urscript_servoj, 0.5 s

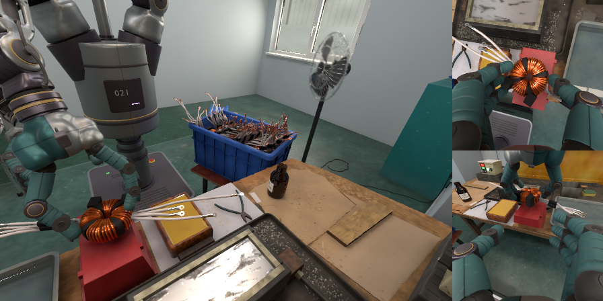R joints 35 74 -21 136 -55 -99 58, 493 -255 171, 89 30 -34, 32 -95 0, 125, tips 0 -78 232, 37 75 235, 0 75 234, -37 75 234. L joints -65 87 -43 88 12 20 140, 718 -192 174, 43 19 -88, 20 -97 -12, 113, tips 0 68 232, 37 -47 235, 0 -73 235, -37 -68 235. Torso joints 137. Camera 1150 -168 558, -69 52 -51, 57 82 6
servoj([0.6070, 1.2971, -0.3742, 2.3743, -0.9575, -1.7215, 1.0110]) # right
rq_move(98) # right
set_thumb([0.000, -0.078, 0.232]) # right
set_index([0.037, 0.075, 0.235]) # right
set_middle([0.000, 0.075, 0.234]) # right
set_ring([-0.037, 0.075, 0.234]) # right
servoj([-1.1361, 1.5103, -0.7504, 1.5385, 0.2044, 0.3423, 2.4501]) # left
rq_move(112) # left
set_thumb([0.000, 0.068, 0.232]) # left
set_index([0.037, -0.047, 0.235]) # left
set_middle([0.000, -0.073, 0.235]) # left
set_ring([-0.037, -0.068, 0.235]) # left
set_torso([0.137])

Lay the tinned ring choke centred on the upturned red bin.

servoj([0.6071, 1.2962, -0.3742, 2.3750, -0.9589, -1.7222, 1.0101]) # right
rq_move(97) # right
set_ring([-0.037, 0.076, 0.234]) # right
servoj([-1.1352, 1.5592, -0.7416, 1.5133, 0.2215, 0.3160, 2.4640]) # left
rq_move(131) # left
set_thumb([0.000, 0.048, 0.230]) # left
set_index([0.037, -0.034, 0.233]) # left
set_middle([0.000, -0.062, 0.234]) # left
set_ring([-0.037, -0.058, 0.234]) # left
